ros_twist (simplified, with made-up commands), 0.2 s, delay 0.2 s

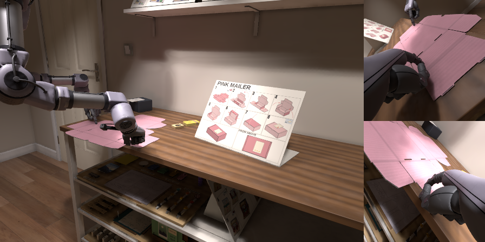R 356 -317 802, 8 9 -99, 66 74 12, 0, tips 33 78 95, 27 111 121, 5 41 64, -11 37 59, -27 36 54. L 348 182 802, 3 -12 -99, -19 97 -13, 0, tips 33 -78 95, 27 -112 121, 5 -40 64, -11 -38 59, -27 -37 54. Base. Camera -41 -1192 1217, 57 77 -29, 80 -59 2

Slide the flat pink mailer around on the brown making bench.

right_twist: {linear: {x: -0.114, y: 0.123, z: 0.061}, angular: {x: -0.02, y: 0.00, z: 0.56}}
right_gripper: {position: 0.000}
right_thumb: {thumb_x: 0.000, thumb_y: 0.000, thumb_z: 0.000}
right_index: {index_x: 0.004, index_y: 0.028, index_z: -0.010}
right_middle: {middle_x: 0.000, middle_y: 0.000, middle_z: 0.000}
right_ring: {ring_x: 0.000, ring_y: 0.000, ring_z: 0.000}
right_little: {little_x: 0.000, little_y: 0.000, little_z: 0.000}
left_twist: {linear: {x: 0.123, y: 0.127, z: 0.039}, angular: {x: -0.35, y: -0.16, z: 0.57}}
left_gripper: {position: 0.000}
left_thumb: {thumb_x: 0.000, thumb_y: 0.000, thumb_z: 0.000}
left_index: {index_x: 0.003, index_y: -0.026, index_z: -0.007}
left_middle: {middle_x: 0.000, middle_y: 0.000, middle_z: 0.000}
left_ring: {ring_x: 0.000, ring_y: 0.000, ring_z: 0.000}
left_little: {little_x: 0.000, little_y: 0.000, little_z: 0.000}
cmd_vel: {linear: {x: 0.000, y: 0.000}, angular: {z: 0.00}}
